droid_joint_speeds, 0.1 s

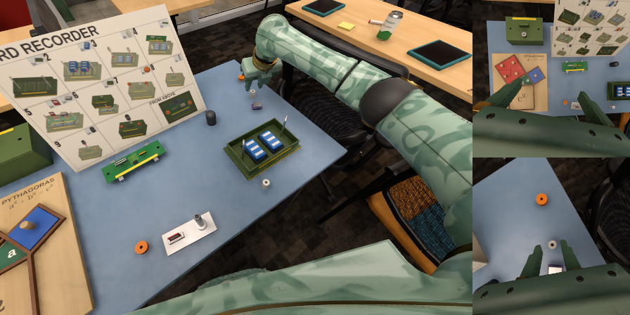R joints 80 25 -63 66 81 -91 -124, 703 -204 54, 38 4 -92, 9 -100 0, 36. L joints 161 73 -102 127 164 -135 -67, 369 330 363, 33 5 -94, 14 -99 0, 110. Torso joints 247. Base. Camera 173 -16 468, 53 -13 -84, -23 -97 0

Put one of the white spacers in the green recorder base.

[-0.07, -0.06, -0.01, -0.15, -0.10, 0.16, -0.13, 0.67, 0.00, 0.00, 0.00, 0.00, -0.01, 0.00, 0.00, 0.00, 0.000, 0.000, 0.000, 0.00]
